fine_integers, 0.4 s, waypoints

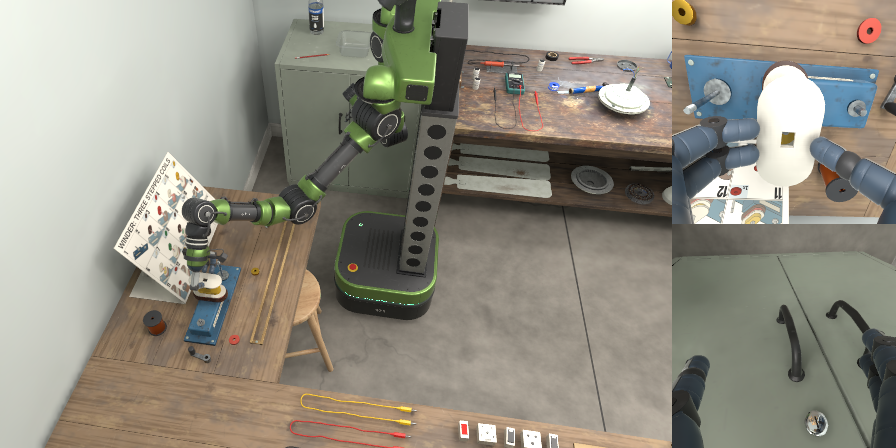R 216 -530 599, 17 -37 -91, 98 12 13, 126, tips 0 -75 146, 12 74 147, -12 74 147. L 525 723 914, 1 3 -100, 0 100 3, 38, tips 0 29 129, 12 -26 130, -12 -26 131. Base. Camera -21 1511 2175, 12 -64 -76, -99 -17 -1
21595,-53049,59852,18523,20316,-2305,12610,0,-7487,14558,1151,7366,14673,-1152,7366,14673,52493,72328,91402,-22,31356,440,3763,0,2852,12906,1152,-2630,13026,-1151,-2613,13080,0,0,0

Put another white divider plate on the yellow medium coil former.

21600,-53046,59853,18531,20323,-2290,12610,0,-7483,14560,1151,7361,14675,-1151,7361,14675,52261,72180,91032,-175,31371,422,2319,0,1756,12491,1151,-1883,12733,-1152,-1861,12787,10,2,-1
